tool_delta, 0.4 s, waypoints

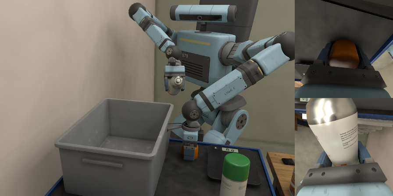R 131 359 1144, 2 86 -51, -100 0 -4, 65. L 167 530 860, 0 100 0, 20 0 98, 65. Camera 546, 0 34 94, 100 -1 0

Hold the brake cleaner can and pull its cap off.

R500500500500500500494 L500500501500500500529
